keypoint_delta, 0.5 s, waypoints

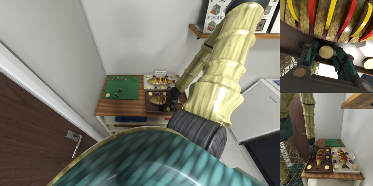R 257 764 444, 0 100 1, 100 0 -1, 56. Base. Head -40 51. Camera 789, 0 77 64, 100 0 0

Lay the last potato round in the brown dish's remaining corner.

R498448500 B500500500
